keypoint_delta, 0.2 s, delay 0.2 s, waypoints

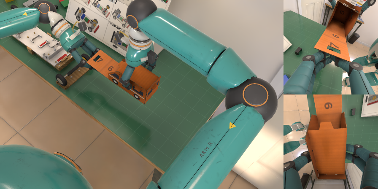R 19 676 503, -1 100 -1, 61 1 79, 60, tips 0 -41 141, 12 36 137, -12 37 139. L -111 742 595, 71 48 -52, -43 -29 -85, 0, tips 0 6 144, 12 -2 146, -12 -2 146. Base. Camera 869, 4 84 55, 100 -5 0

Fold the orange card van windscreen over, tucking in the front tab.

R500500500509499512492499489t500529490i500480494m500480495 L515450492494512504494511504t500500500i500501500m500501500 B500500500
